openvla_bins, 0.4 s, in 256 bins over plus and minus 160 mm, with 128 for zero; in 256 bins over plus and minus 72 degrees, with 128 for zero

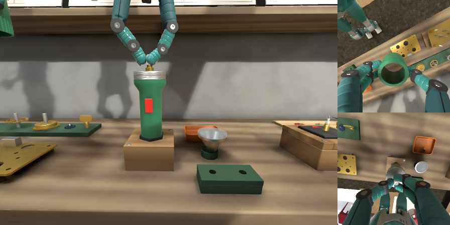R -37 -92 243, -2 97 24, 99 -2 15, 0, tips 0 -7 145, 12 7 146, -12 8 146. L -240 -143 184, 0 97 24, -85 -12 51, 51, tips 0 34 145, 12 -33 147, -12 -33 147. Base. Head 0 14. Camera 153, 0 -97 -24

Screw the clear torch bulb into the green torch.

128 128 128 128 127 128 15 128 116 131 128 137 129 128 138 130 128 128 128 128 128 128 72 128 128 128 128 128 128 128 128 128 128 128 128 128 128
